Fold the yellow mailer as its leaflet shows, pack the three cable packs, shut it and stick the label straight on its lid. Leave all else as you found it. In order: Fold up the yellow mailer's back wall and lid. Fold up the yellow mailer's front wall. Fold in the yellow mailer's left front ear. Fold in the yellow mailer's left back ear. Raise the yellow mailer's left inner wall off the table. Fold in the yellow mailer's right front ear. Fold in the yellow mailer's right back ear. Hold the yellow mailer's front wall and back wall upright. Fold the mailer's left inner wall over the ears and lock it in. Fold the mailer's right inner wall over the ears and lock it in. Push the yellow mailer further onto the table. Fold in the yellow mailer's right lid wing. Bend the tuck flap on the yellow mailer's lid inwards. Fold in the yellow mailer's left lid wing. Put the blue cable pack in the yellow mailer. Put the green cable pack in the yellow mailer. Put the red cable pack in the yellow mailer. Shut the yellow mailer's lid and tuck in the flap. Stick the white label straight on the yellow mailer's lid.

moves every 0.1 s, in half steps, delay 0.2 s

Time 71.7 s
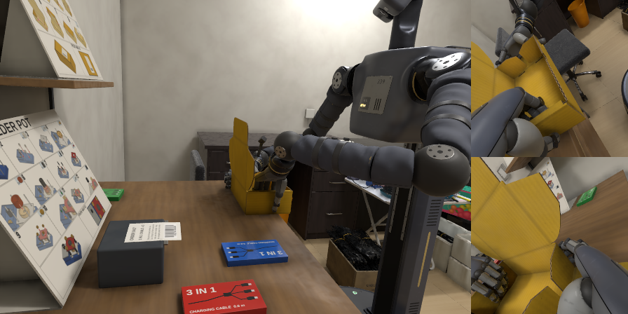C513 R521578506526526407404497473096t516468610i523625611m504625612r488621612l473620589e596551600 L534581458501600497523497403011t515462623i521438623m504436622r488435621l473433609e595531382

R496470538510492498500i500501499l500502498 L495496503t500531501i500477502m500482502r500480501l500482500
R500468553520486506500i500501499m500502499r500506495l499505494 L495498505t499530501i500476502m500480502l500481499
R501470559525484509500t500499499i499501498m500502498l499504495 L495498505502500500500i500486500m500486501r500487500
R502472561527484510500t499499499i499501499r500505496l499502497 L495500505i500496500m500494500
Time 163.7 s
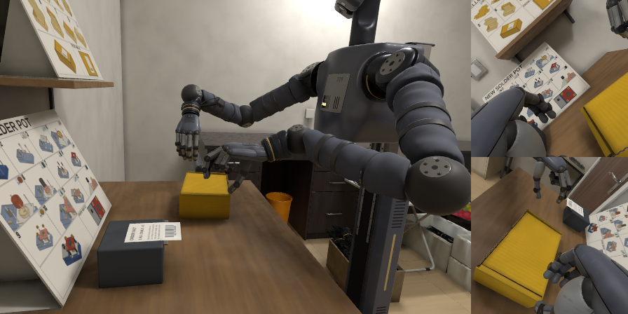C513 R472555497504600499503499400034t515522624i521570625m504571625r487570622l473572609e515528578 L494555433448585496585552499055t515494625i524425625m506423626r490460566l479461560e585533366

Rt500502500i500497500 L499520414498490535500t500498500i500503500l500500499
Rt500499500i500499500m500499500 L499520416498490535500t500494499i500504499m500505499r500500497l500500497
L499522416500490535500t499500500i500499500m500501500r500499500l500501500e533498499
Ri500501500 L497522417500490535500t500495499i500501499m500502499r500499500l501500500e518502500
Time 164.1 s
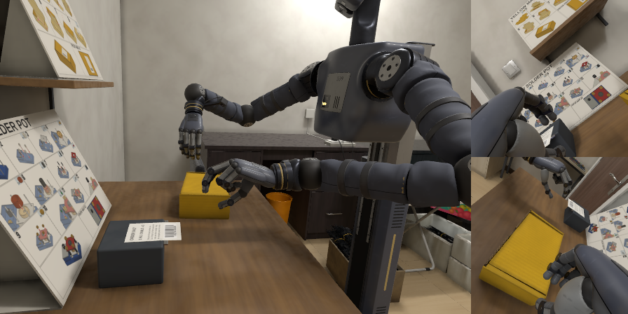C513 R474554499503600499503499400028t515525624i521568625m504569625r487570622l473572609e517528581 L493559411426566489566575505038t515482625i524430625m506428626r490460566l479461559e601529362

L497522417498490535500t500498500i500498500m500498500r500500502l500500501e510510506
L498516437498492527500
L500506471501496514500
L499500494501498504500
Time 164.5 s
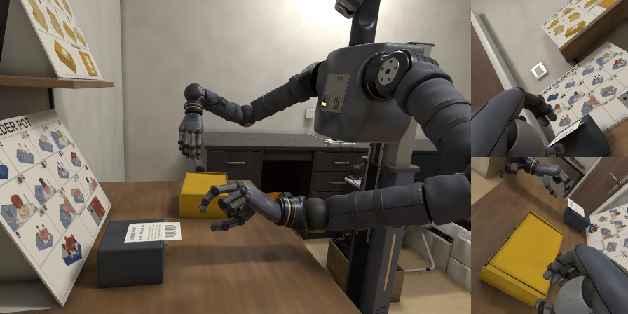C513 R474554498504600499503499400029t515525624i521569625m504569625r487570622l473572609e517528581 L493563392412545483545589508033t515478624i524430625m506430625r490460566l479461559e606529362

hold
hold
L472512494
L446522488
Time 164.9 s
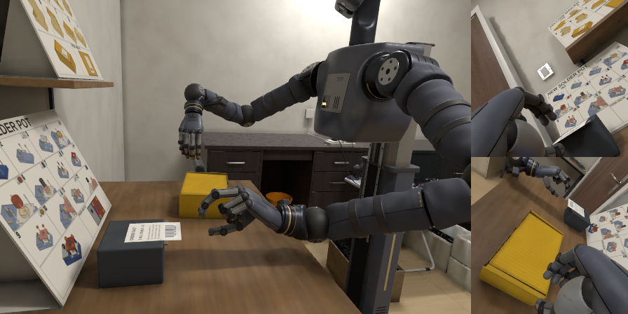C513 R474554499504600499503499400029t515525624i521569625m504569625r487570622l473572609e517528581 L492564390411542482541591508034t515478624i524429625m506429625r490460566l478461559e606530363

L442520487
L448512489
L459506491
L468502493
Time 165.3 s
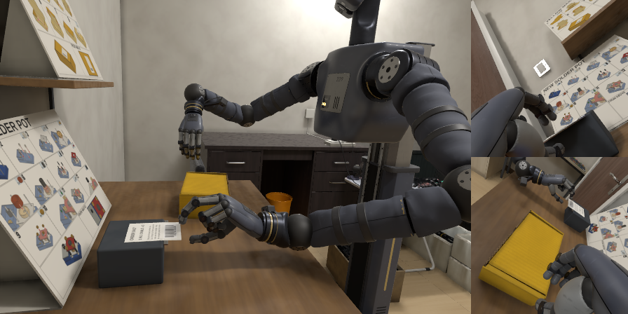C513 R474554498504600499503499400029t515525624i521569625m504569625r487570622l473572609e517528581 L482568388411542482541591508034t515478624i524429625m506429625r490460566l478461559e601535366

L481500496
hold
hold
hold
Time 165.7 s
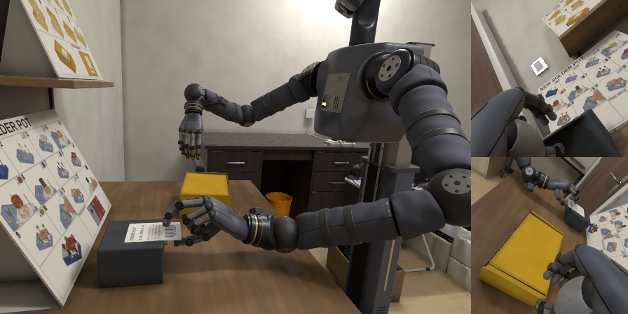C513 R474554498504600499503499400029t515525624i521569625m504569625r487570622l473572609e517528581 L476568387411542482541591508034t515478624i524429625m506429625r490460566l478461559e596538368

hold
Lt500497500i500503500m500504500
Lt500496500
Lt500496500i500503500m500504500
Lt500496500i500503500m500504500
Li500503500m500504500
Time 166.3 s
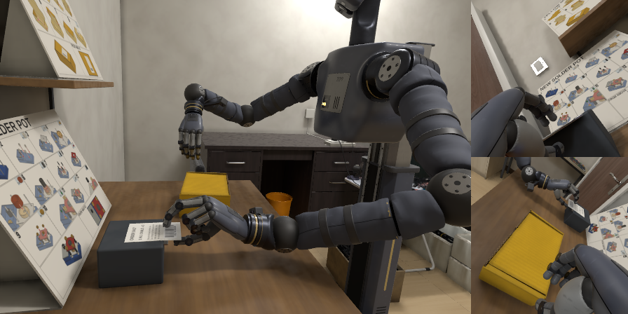C513 R474554498504600499503499400029t515525624i521569625m504569625r487570622l473572609e517528581 L476568387411542482541591508030t515476624i524431625m506432625r490460566l478461559e596538368

Lt500497500i500503500m500504500
Lt500497500i500503500m500505500
Lt500497500i500503500m500504500
Lt500497500i500503500m500505500
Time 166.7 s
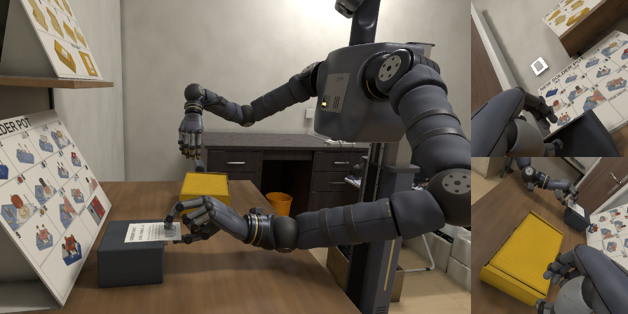C513 R474554498504600499503499400029t515525624i521569625m504569625r487570622l473572609e517528581 L476568387411542482541591508022t515472624i524435625m506436625r490460566l478461559e596538368

Lt500497500i500504500m500505500
Lt499497500m500505500
Lt499496500i500504500m500505500
Lt500496500i500504500m500505500
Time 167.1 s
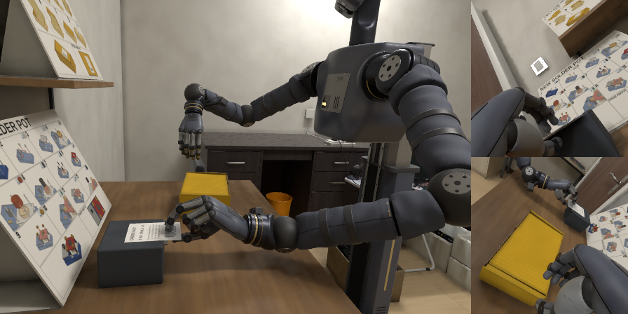C513 R474554498504600499503499400029t515525624i521569625m504569625r487570622l473572609e517528581 L476568387411542482541591508013t516468624i524438625m506442625r490460566l478461559e596538368

Lt500496500i500504500m500505500
Lt500496500i500504500m500500499
Lt500496500i500504500m500499499
Lt500496500i500504500
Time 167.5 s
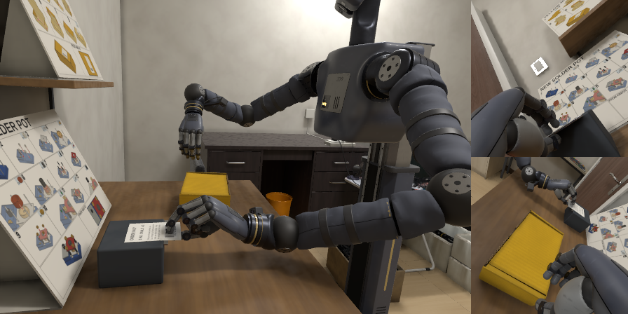C513 R474554499504600499503499400029t515525624i521569625m504569625r487570622l473572609e517528581 L476568387411542482541591508004t515464624i524443625m506446626r490460566l478461559e596538368

Lt500496500
Lt500498500i500501500
Lt501494498i499504499m500503499r500500499
Lt501488495i498507497m499506497r500500497l501500498
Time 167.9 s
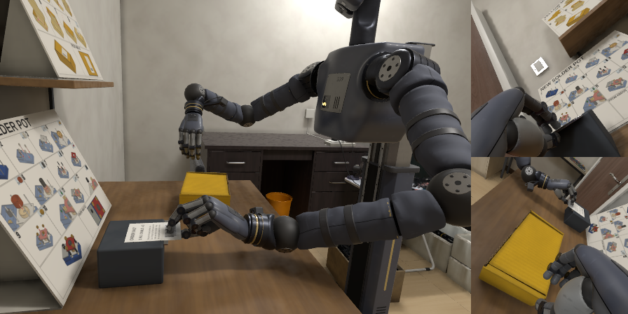C513 R474554498503600499503499400029t515525624i521569625m504569625r487570622l473572609e517528581 L476568387411542482541591508001t515461625i524446626m507445625r490460566l478461559e596538368

L500500500t502484493i497509496m499508496
L504492501r500500497l501499497
L511482502i498510496m500508496r500500497
L517476504t502487495r500500497l501500498
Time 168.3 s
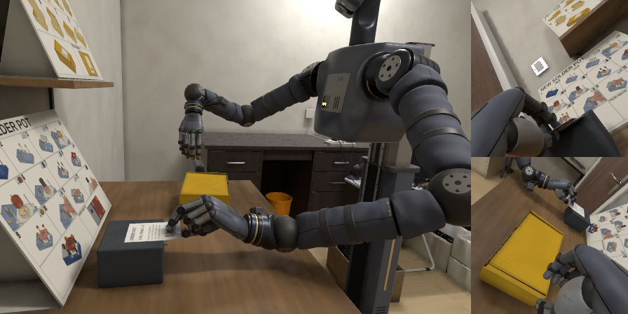C513 R474554498504600499503499400029t515525624i521569625m504569625r487570622l473572609e517528581 L476568387411542482541591508000t515459624i524446626m506446625r490460565l479461558e596538368

L521470503r500500497l500500498
L523468503r500500497l500500498
L526466506l500500498
L539460509r500499497l500499498
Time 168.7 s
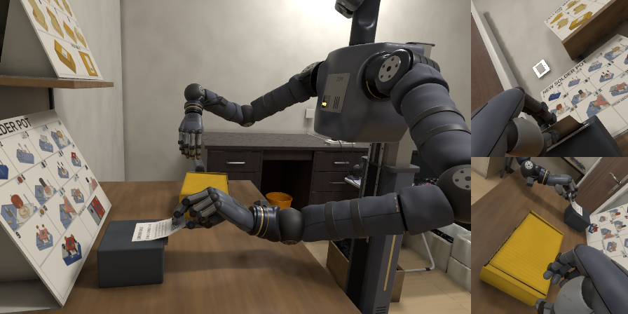C513 R474554498504600499503499400029t515525624i521569625m504569625r487570622l473572609e517528581 L478564387411542482541591509000t515457623i524447625m507447624r490460561l479460555e599535366

L553456515
L550458531e524464480
L539464553500502500500r499499499l500499499
L516478576500504500500
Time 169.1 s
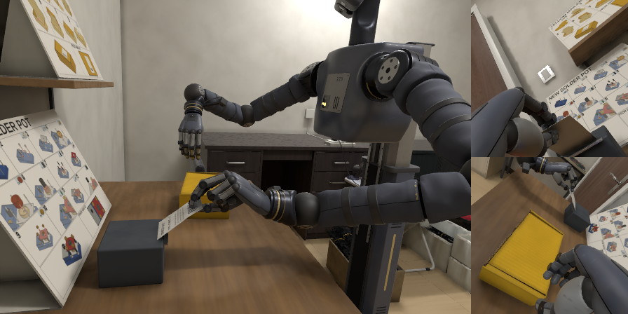C513 R474554498504600499503499400029t515525624i521569625m504569625r487570622l473572609e517528581 L488554389411542482542591508000t515458623i524447625m507447624r490459558l479459552e605528361

L497490595500504500500
L488492601500506502500r500499499
L488492601500506500500
L490492601500506500500e460558548
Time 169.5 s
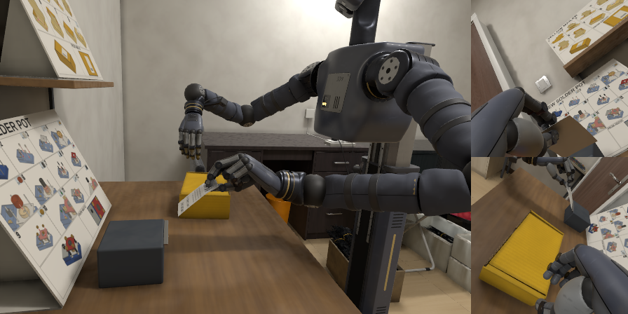C513 R474554498504600499503499400029t515525624i521569625m504569625r487570622l473572609e517528581 L493549403411543484542590508000t515458623i524447625m507447624r490459557l478459552e604532363

L490492601e456556551
L488496601500504500500e458554559
L489498603500506500500e460552565
L491500603500506500500e462548568
